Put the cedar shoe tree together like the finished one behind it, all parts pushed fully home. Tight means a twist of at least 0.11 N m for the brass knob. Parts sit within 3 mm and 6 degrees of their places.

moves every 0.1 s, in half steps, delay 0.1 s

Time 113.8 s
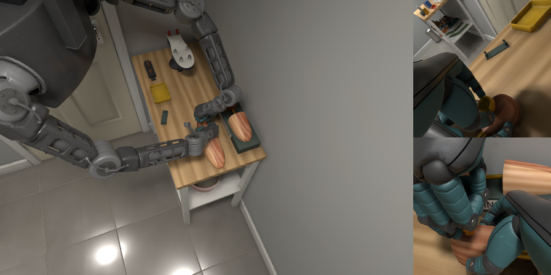C560 R512769411476575562593500536046t516512624i521572625m504574625r488574621e428699335 L511755413501600500600499503013t516473624i515435625m506456569r490458561e494651464

Lt498488498
Lt497488498i502512497
Lt497488497i503512496
Lt496487497i504513496
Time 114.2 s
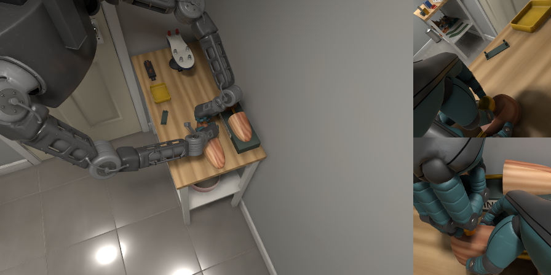C560 R512769411476575562593500536046t516512624i521572625m504574625r488574621e428699335 L511755413501600500600499503010t515471624i516436625m506456569r490458561e494651464

L500502500i505513496
Lt497485497i504514496
Lt498485498i503515496
Lt500485498i501515496
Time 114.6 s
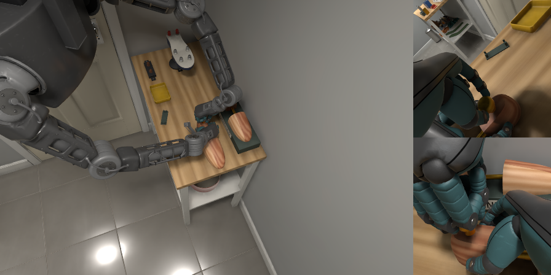C560 R512769411476575562593500536046t516512624i521572625m504574625r488574621e428699335 L511755413501600500600499503007t507469624i524438625m506456569r490458561e494651464

Lt502486498i499515496
Lt496499500i502503500
Lt495502500i503499499
Lt496503500i503498499
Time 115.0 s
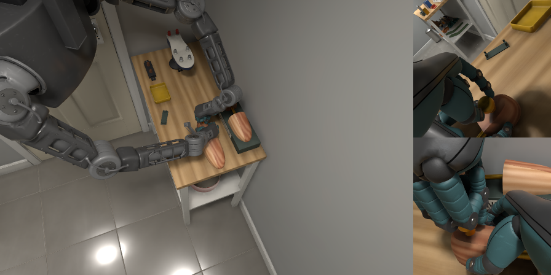C560 R512769411476575562593500536046t516512624i521572625m504574625r488574621e428699335 L511755413501600500600499503002t501465624i530441626m506456569r490458561e494651464

L500502500t501506500i499495500
Lt508508500i492493500
Lt515508500i486493500
Lt515506500i486495500
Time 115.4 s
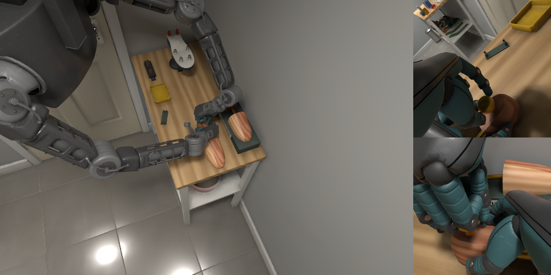C560 R512769411476575562593500536046t516512624i521572625m504574625r488574621e428699335 L511755413501600500600499503012t505472624i526435625m506456569r490458561e494651464

Lt510500500i492501500
Lt504492499i498509499
Lt501486497i501514497
Lt498487497i502513497
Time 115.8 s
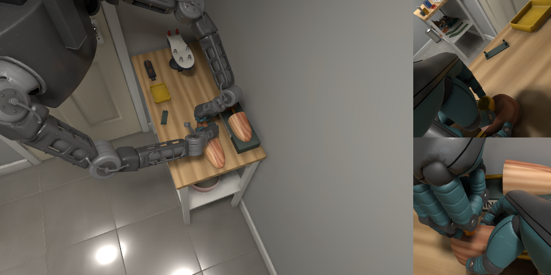C560 R512769411476575562593500536046t516512624i521572625m504574625r488574621e428699335 L511755413501600500600499503012t517472624i516436625m506456569r490458561e494651464

Lt497488497
Lt497488497i503512496
Lt497487497i504513496
Lt496486497i504513496
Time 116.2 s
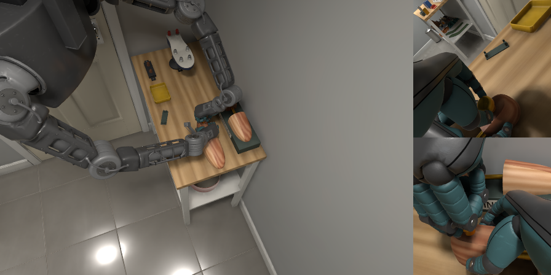C560 R512769411476575562593500536046t516512624i521572625m504574625r488574621e428699335 L511755413501600500600499503011t514472624i517436625m506456569r490458561e494651464

Lt496485497i504514496
Lt497485497i503514496
Lt499485498i502515496
Lt501485498i499515496
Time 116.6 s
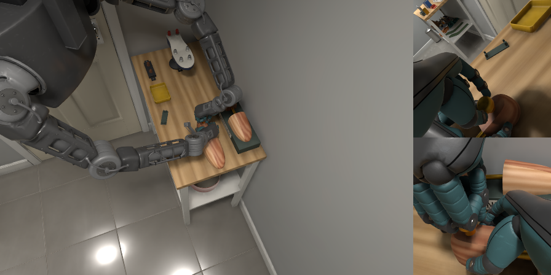C560 R512769411476575562593500536046t516512624i521572625m504574625r488574621e428699335 L511755413501600500600499503006t505468624i526439625m506456569r490458561e494651464

Lt497497500i502503500
Lt496501500i503500500
Lt496502500i504499499
Lt499504500i501497499
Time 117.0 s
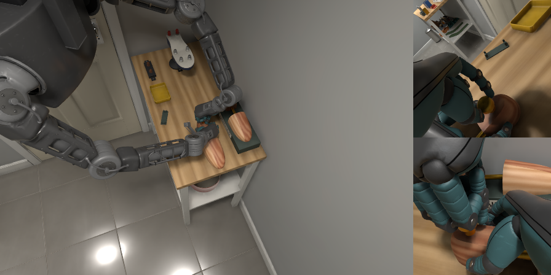C560 R512769411476575562593500536046t516512624i521572625m504574625r488574621e428699335 L511755413501600500600499503003t500466624i531441625m506456569r490458561e494651464

Lt505507500i495494500
Lt512508500i488492500
Lt515507500i485494500
Lt512502500i489499500
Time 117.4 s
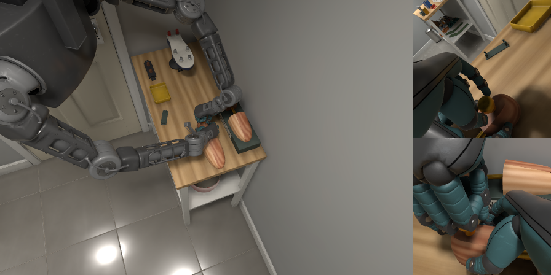C560 R512769411476575562593500536046t516512624i521572625m504574625r488574621e428699335 L511755413501600500600499503014t508474624i523434625m506456569r490458561e494651464

Lt506495499i495506499
Lt502488498i500512498
Lt501486497i502514497
Lt498488497m500500501
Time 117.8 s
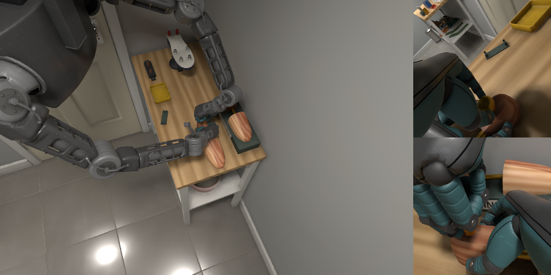C560 R512769411476575562593500536046t516512624i521572625m504574625r488574621e428699335 L511755413501600500600499503011t516472624i515436625m506456569r490458561e494651464

Lt497488497i503512496
Rt500524496r500497500 Lt497488497i504512496
Lt497487497i505513496
Lt497486497i505513496
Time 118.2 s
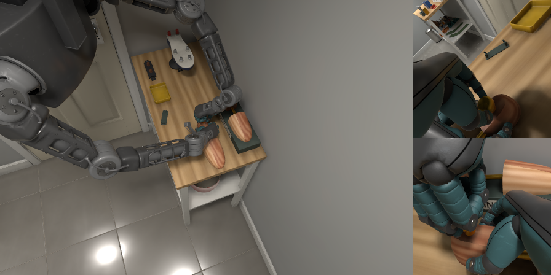C560 R512769411476575562593500536046t516512624i521572625m504574625r488574621e428699335 L511755413501600500600499503010t513472624i518437625m506456569r490458561e494651464

Lt497485497i503514496
Lt499485498i502514496
Lt500485498i500514496
Lt502486498i499514496
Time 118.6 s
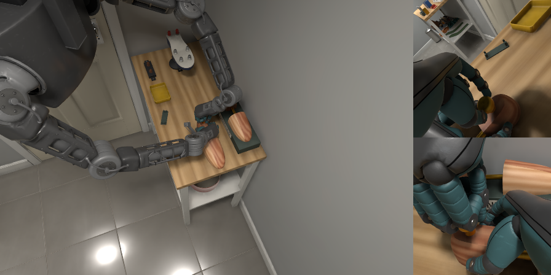C560 R512769411476575562593500536046t516512624i521572625m504574625r488574622e428699335 L511755413501600500600499503005t505467624i527440625m506456570r490458561e494651464

Lt497499500i503502500
Lt495502500i504499500
L500502500t496504500i502498500
Lt502506500i498495500
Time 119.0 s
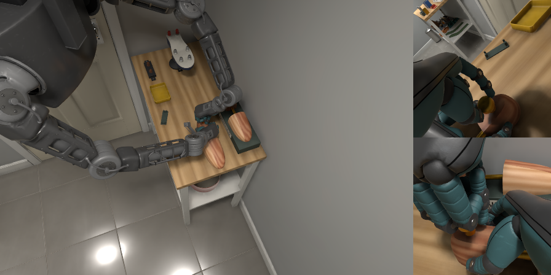C560 R512769411476575562593500536046t516512624i521572625m504574625r488574622e428699335 L511755413501600500600499503003t500466624i532441625m506456570r490458561e494651464

Lt510508500i491492500
Lt515508500i485493500
Lt514504500i487497500
Lt508498499i493503499
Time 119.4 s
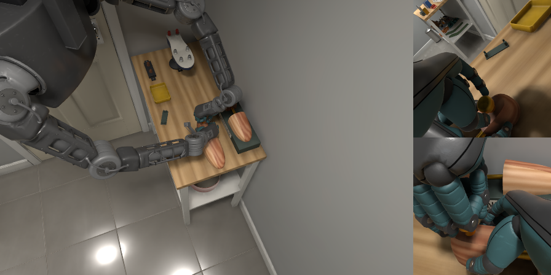C560 R512769411476575562593500536046t516512624i521572625m504574625r488574622e428699335 L511755413501600500600499503016t511475624i520433625m506456570r490458561e494651464

Lt504491498i499510498
Lt501486497i501513497
Lt498488498i502513497
hold
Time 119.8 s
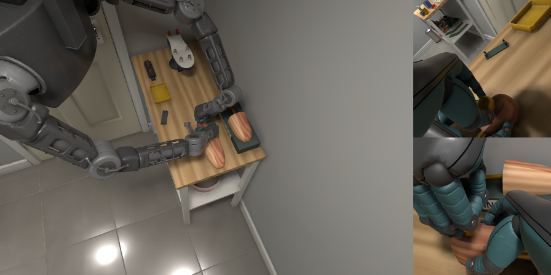C560 R512769411476575562593500536046t516512624i521572625m504574625r488574622e428699335 L511755413501600500600499503011t516471623i516436625m506456569r490458561e494651464

Lt497488498i503513497
Lt497488497i504513496
Lt496487497i505514496
Lt496486497i504514496
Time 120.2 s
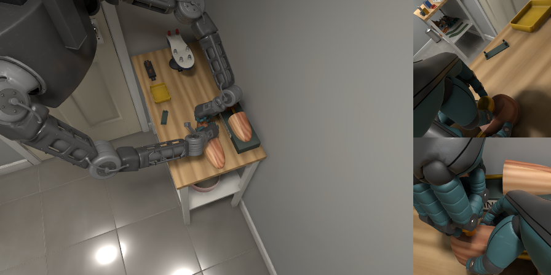C560 R512769411476575562593500536046t516512624i521572625m504574625r488574622e428699335 L511755413501600500600499503010t513471624i519436625m506456569r490458561e494651464

Lt497485498i502515496
Lt499485498i500515496
Lt501485498i499515496
Lt497498500i503503499
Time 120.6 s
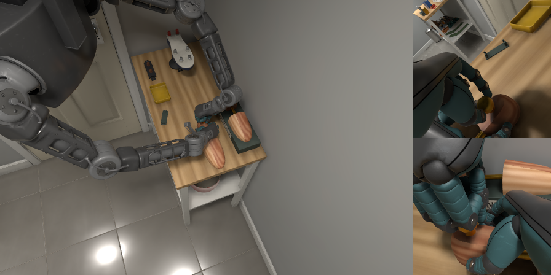C560 R512769411476575562593500536046t515512624i521572625m504574625r488574622e428699335 L511755414501600500600499503003t504466624i527440626m506456570r490458561e494651464

Lt496501500i504500499
Lt496503500i504499499
Rr500496499 Lt500505500i500496500
Lt507508500i494493500
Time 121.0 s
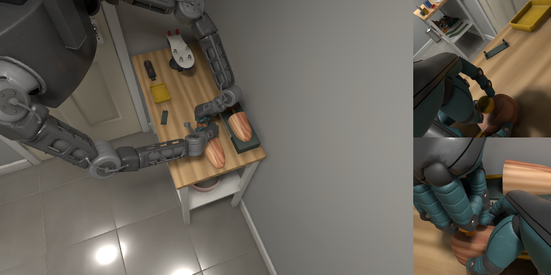C560 R512769411476575562593500536046t515512624i521572625m504574625r488574622e428699335 L511755413501600500600499503004t499467624i532440625m506456570r490458561e494651464

Lt514508500i487492500
Lt515506500i485495500
Lt510501500i490500500
Lt505493499i497507499
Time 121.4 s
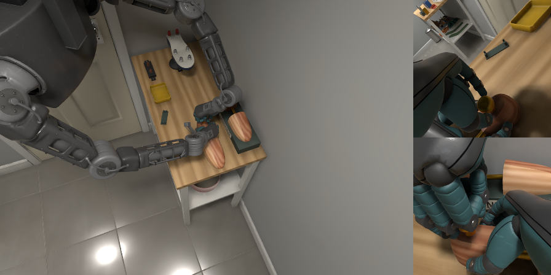C560 R512769411476575562593500536046t515512624i521572625m504574625r488574621e428699335 L511755413501600500600499503017t514476624i517432625m506456570r490458561e494651464

Lt502487498i501513498
Lt501487497i502514497
Lt498488497
Lt497488497i503512496
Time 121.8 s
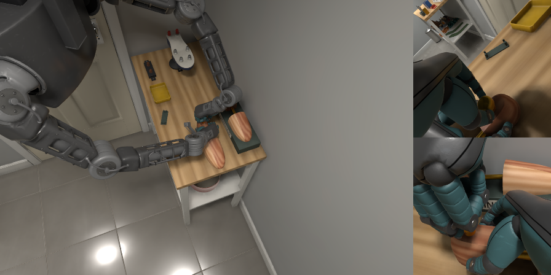C560 R512769411476575562593500536046t515512624i521572625m504574625r488574621e428699335 L511755413501600500600499503011t517472624i516436625m506456569r490458561e494651464

Lt496488497i504513496
Lt496487497i504513496
Lt497486497i504514496
Lt497485497i503514496
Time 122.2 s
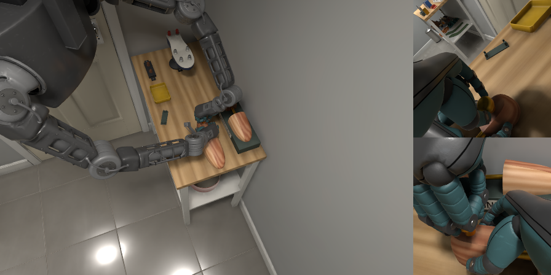C560 R512769411476575562593500536046t515512624i521572625m504574625r488574621e428699335 L511755413501600500600499503009t511471624i520437625m506456570r490458561e494651464

Lt499485498i502515496
Lt501485498
Li498514496
Lt496500500i503501500
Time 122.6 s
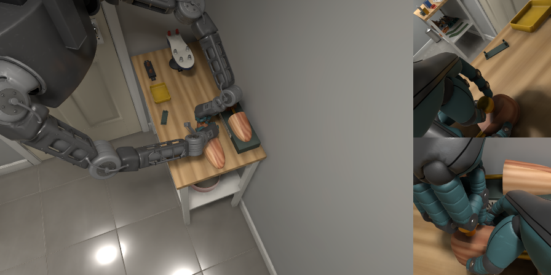C560 R512769411476575562593500536046t515512624i521572625m504574625r488574621e428699335 L511755413501600500600499503003t504466624i528441625m506456570r490458561e494651464

Lt495502500i505499500
Lt497504500i503497500
L500502500t503506500i496494500
Lt511508500i489492500
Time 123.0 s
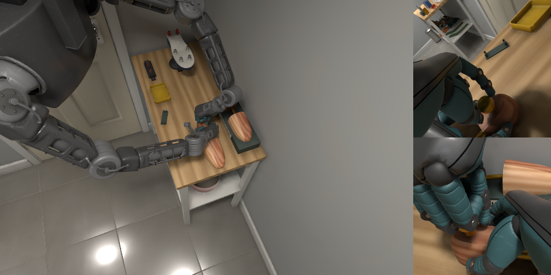C560 R512769411476575562593500536046t515512624i521572625m504574625r488574621e428699335 L511755413501600500600499503006t499468624i532439625m506456570r490458561e494651464

Lt515507500i485494500
Lt513503500i488498500
Lt507496499i494505499
Lt503489498i500511498
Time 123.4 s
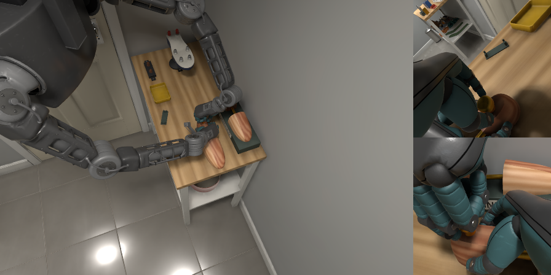C560 R512769411476575562593500536046t515512624i521572625m504574625r488574621e428699335 L511756413501600500600499503016t515475624i516432625m506456569r490458561e494651464

Lt501486498i502514497
Lt498488498i502513497
Lt497489497i502513496
Lt496488497i503513496
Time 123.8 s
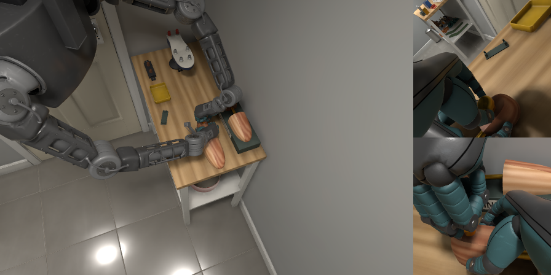C560 R512769411476575562593500536046t515512624i521572625m504574625r488574621e428699335 L511755413501600500600499503010t516471624i516436625m506456569r490458561e494651464

Li504513496
Lt496486497i505514496
Lt497485497i505514496
Lt498485498i503515496
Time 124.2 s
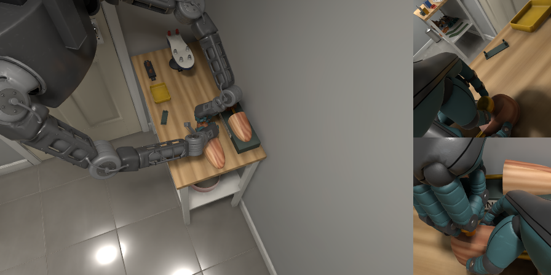C560 R512769411476575562593500536046t515512624i521572625m504574625r488574621e428699335 L511755413501600500600499503009t510470624i522437626m506456570r490458561e494651464

Lt500485498i501515496
Lt502486498i499515496
Lt496499500i502503500
Lt495502500i503499499
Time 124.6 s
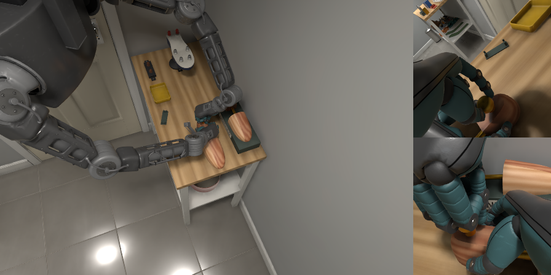C560 R512769411476575562593500536046t515512624i521572625m504574625r488574621e428699335 L511755413501600500600499503001t503465624i530442625m506456570r490458561e494651464

Lt496503500
Lt501505500i499495500
Lt509508500i492492500
Lt515508500i486492500
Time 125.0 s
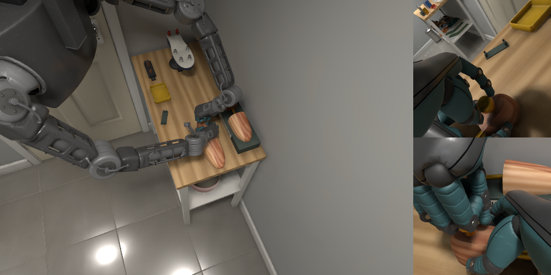C560 R512769411476575562593500536046t515512624i521572625m504574625r488574621e428699335 L511756413501600500600499503007t500469624i530438625m506456570r490458561e494651464

Lt515506500i486495500
Lt509499499i492502499
Lt504492498i498509498
Lt501487498i501514498
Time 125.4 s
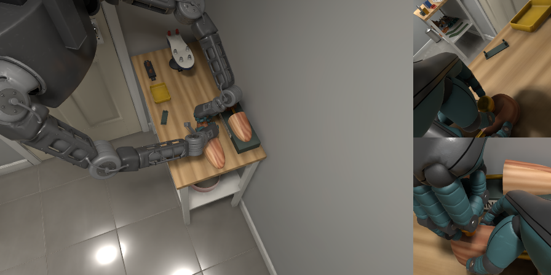C560 R512769411476575562593500536046t515512624i521572625m504574625r488574621e428699335 L511756413501600500600499503014t516474624i515433624m506456569r490458561e494651464

Lt498488498i502513498
Li502513497
Rt502524496i500489498m500493498 L500502500t497488497i503513496
Lt497488497i504513496
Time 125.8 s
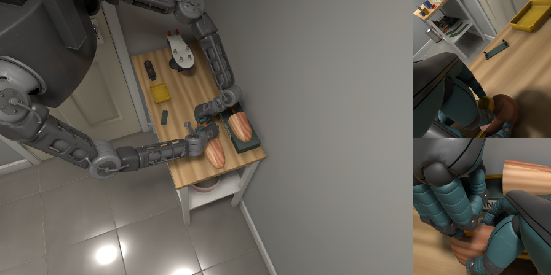C560 R512769411476575562593500536046t515512624i521572625m504574625r488574621e428699335 L511755413501600500600499503011t515472624i516436625m506456569r490458561e494651464

Lt496487497i504513496
Lt496485497i504514496
Lt497485497i503514496
Lt499485498i502515496
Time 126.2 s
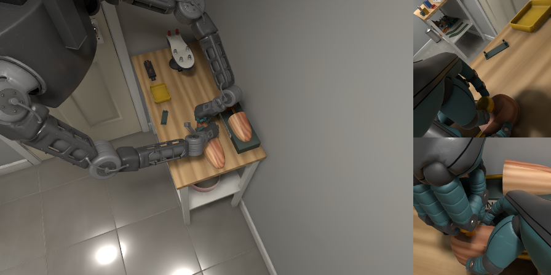C560 R512769411476575562593500536046t516512624i521572625m504574625r488574621e428699335 L511755413501600500600499503008t508469624i523438625m506456570r490458561e494651464

Lt501485498i500515496
Lt496497500i503504500
Lt496500500i504501500
Lt496502500i504499499
